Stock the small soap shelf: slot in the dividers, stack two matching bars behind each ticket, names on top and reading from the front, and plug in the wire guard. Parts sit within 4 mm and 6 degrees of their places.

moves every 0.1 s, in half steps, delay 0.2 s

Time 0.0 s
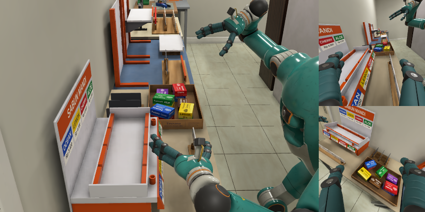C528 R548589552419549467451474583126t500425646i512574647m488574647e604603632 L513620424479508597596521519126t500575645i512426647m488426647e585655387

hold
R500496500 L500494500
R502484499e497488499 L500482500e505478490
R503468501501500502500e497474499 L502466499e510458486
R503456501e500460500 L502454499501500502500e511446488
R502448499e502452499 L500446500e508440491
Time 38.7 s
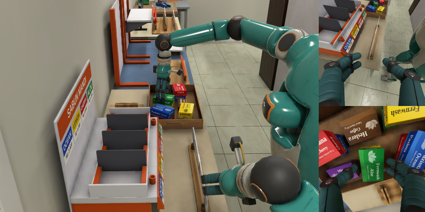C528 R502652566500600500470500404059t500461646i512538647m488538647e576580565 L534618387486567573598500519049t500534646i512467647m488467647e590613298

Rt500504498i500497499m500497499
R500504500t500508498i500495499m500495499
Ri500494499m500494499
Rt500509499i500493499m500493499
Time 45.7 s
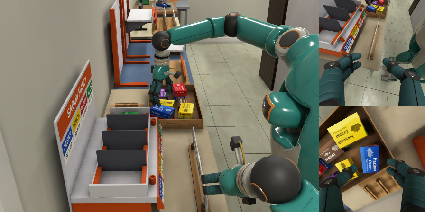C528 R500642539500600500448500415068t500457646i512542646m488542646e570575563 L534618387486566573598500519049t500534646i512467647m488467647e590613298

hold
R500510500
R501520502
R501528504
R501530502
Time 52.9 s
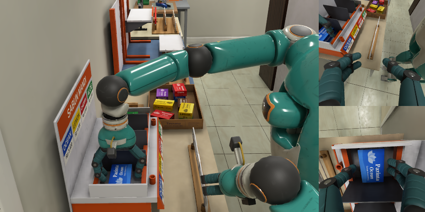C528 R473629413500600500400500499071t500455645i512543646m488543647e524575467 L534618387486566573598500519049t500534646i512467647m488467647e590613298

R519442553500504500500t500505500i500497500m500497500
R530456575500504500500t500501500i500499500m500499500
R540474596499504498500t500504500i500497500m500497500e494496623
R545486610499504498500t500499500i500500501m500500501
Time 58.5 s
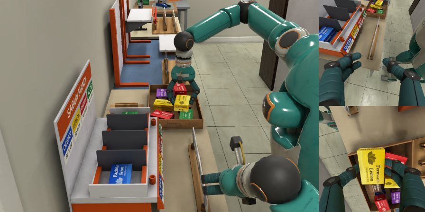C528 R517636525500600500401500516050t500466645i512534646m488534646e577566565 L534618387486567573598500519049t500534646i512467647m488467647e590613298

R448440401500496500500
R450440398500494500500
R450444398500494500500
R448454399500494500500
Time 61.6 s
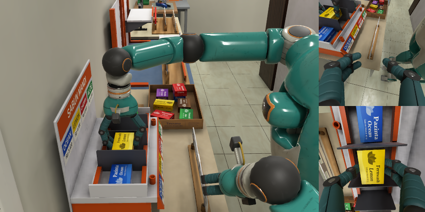C528 R473627437500600501400500499050t500466645i512534646m488534646e522578493 L534618387486567573598500519049t500534646i512467647m488467647e590613298

R500528500
R503522501t500507499i500495500m500495500
R500506500t500502500i500498500m500498500
R500498500t500499500i500501500m500501500
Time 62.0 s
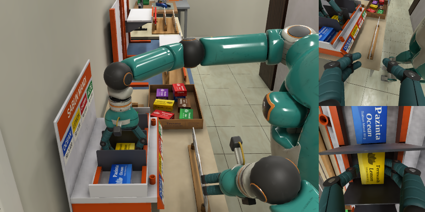C528 R473634437500600501400500499050t500466645i512534646m488534646e522580493 L534618387486567573598500519049t500534646i512467647m488467647e590613298

Rt500498500i500502500m500502500
R500498500t500497500i500503500m500503500
Rt500496500i500504500m500504500
Rt500491500i500508500m500508500
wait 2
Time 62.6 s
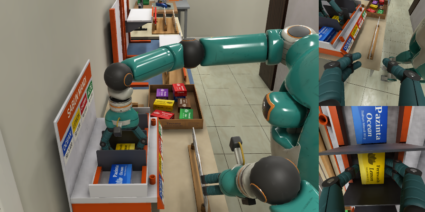C528 R473633437500600501400500499059t500462646i512538647m488538647e522580493 L534618387486566573598500519049t500534646i512467647m488467647e590613298

R498476501
R501450504
R505434517
R511434534499498498500t500501500i500499500m500499500
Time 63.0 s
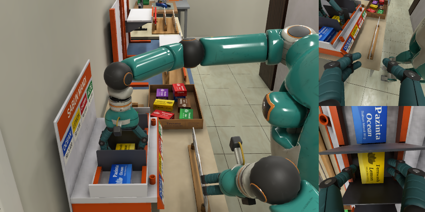C528 R472630437499600501400499499071t500455646i512544647m488543647e522578494 L534618387486567573598500519049t500534646i512467647m488467647e590613298

R517444560t500505500i500497500m500497500
R526458582t500501500i500499500m500499500
R533476605500498500500t500504500i500497500m500497500e524490605
R536488616t500499500i500499500m500500499e536492615
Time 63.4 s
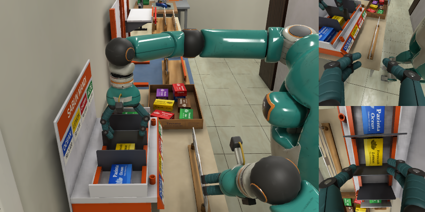C528 R476617447500600500400500499067t500458646i512542647m488542647e524573506 L534618387486566573598500519049t500534646i512467647m488467647e591613298

R538500622499498498500i500500499m500501500
R537504620499498498500i500501500m500501500
R537510620
R537516620502498499500
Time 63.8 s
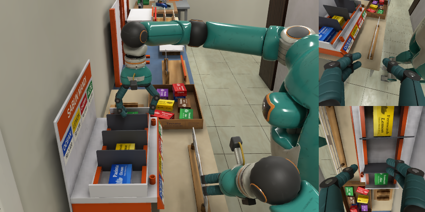C528 R483615472500600500400500497067t500458646i512541646m488542646e533573530 L534618387486566573598500519049t500534646i512467647m488467647e590613297

R537522620502496499500
R537526618
R537530618499498498500e582488569
R537530618e584482562
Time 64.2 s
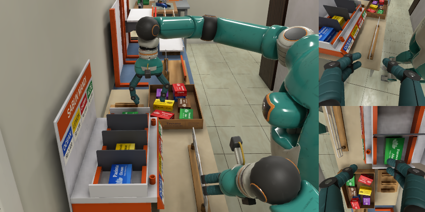C528 R491619498500600500400500495068t500457646i512542647m488542646e549573549 L534618387486566573598500519049t500534646i512467647m488467647e590613297

R537528620500498500500
R539530618500496500500
R537526618
R537530618500498500500
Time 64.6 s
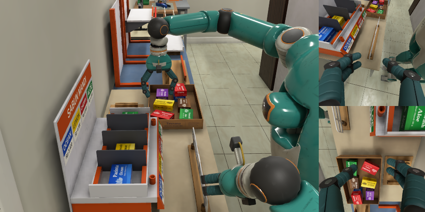C528 R500626524500600500400500493068t500457646i512542647m488542646e567569561 L534619387486566573598500519049t500534646i512467647m488467647e590613297

R537530618502498499500
R537528620502498499500
R537528620500498500500
R537528618500498500500
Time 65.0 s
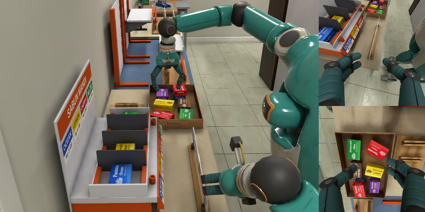C528 R507632550500600500400500491068t500457646i512542647m488542646e581564566 L534618387486566573598500519049t500534646i512467647m488467647e590613297

R538528614
R536526608502498499500
R530522595
R523520574501498502500
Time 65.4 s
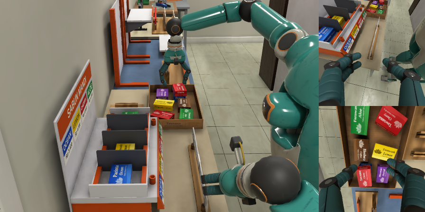C528 R516638575501600499400501490068t500457646i512542647m488542646e587561567 L534618387486566573598500519049t500534646i512467647m488467647e590613297

R515514550
R509506529502498499500
R504502513
R501502504
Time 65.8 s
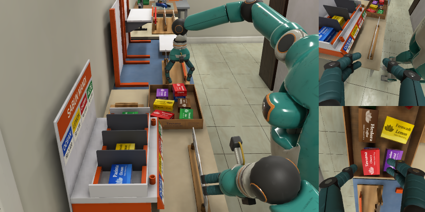C528 R520641590500600499401500489068t500457646i512542647m488542646e588563567 L534618387486566573598500519049t500534646i512467647m488467647e590613297

hold
hold
R500510500
R500520500
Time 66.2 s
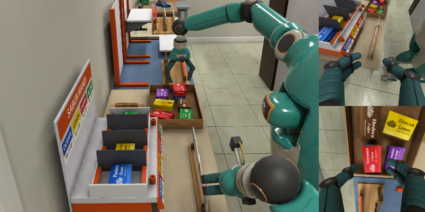C528 R520642591501600500401501488068t500457646i512542647m488542646e588563567 L534618387486567573598500519049t500534646i512467647m488467647e590613297

R500528500
R500532500
R500534500499500503500
R500532500t500504500i500496500m500496500
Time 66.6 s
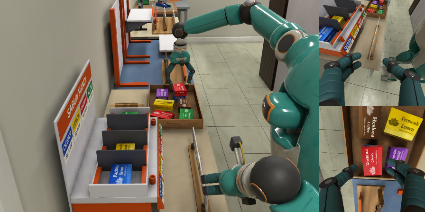C528 R520647591500600500401500488068t500457646i512542647m488542646e587565567 L534618387486567573598500519049t500534646i512467647m488467647e590613297

R500526500t500512500i500488500m500488500
R500520500t500512500i500488500m500488500
R500512500t500502500i500498500m500498500e491500499
Rt500503499i500498499m500498499
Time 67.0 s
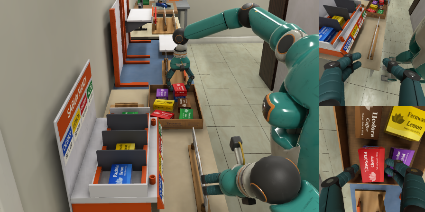C528 R520653591499600499401499488052t500465646i512534647m488534647e586568568 L534618387486567573598500519049t500534646i512467647m488467647e590613297

R500502500t500507498i500495499m500495499
Rt500508498
Rt500509498i500493499m500493499
Ri500492499m500492499
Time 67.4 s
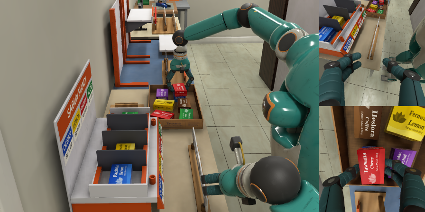C528 R520654591499600500401499488050t500466645i512534646m488534646e586568567 L534618387486566573598500519049t500534646i512467647m488467647e591613298

R500498500t500508499
R500486500
R499472496500496500500
R492460480500486500500
R484454461500474500500
R475452439500458500500
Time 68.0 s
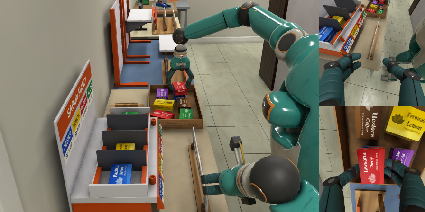C528 R520650590500600500401499486050t500466645i512533646m488533646e587565567 L534618387486567573598500519049t500534646i512467647m488467647e591613298

R468456418500444500500
R463460401500436500500
R460462393499430498500
R460464391499426498500
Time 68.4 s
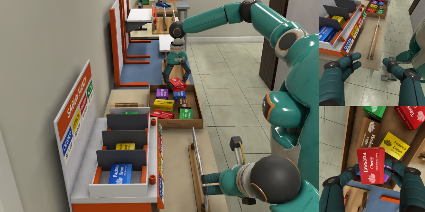C528 R514640575499600500412500453050t500466645i512533646m488533646e586562567 L534618387486567573598500519049t500534646i512467647m488467647e591613298

R460464391498426501500
R460464391498428501500
R460464391498428501500
R458464392498428501500
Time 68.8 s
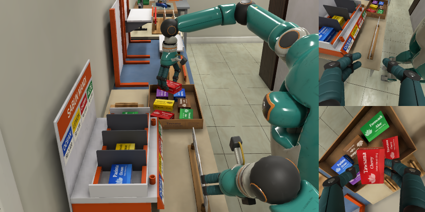C528 R506632552500600500449500414050t500466645i512533646m488533646e578566565 L534618387486567573598500519049t500534646i512467647m488467647e590613298

R458466394500428500500e430518471
R460466391500426500500e426514464
R460464391500426500500
R460462391498428501500
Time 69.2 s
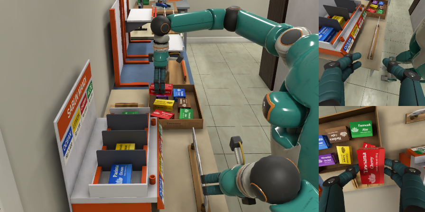C528 R497624528500600500501500400050t500466645i512533646m488533646e563570559 L534619387486567573598500519049t500534646i512467647m488467647e590613298

R460466391498428501500
R458470392498428501500
R460472391500426500500
R460478391500426500500
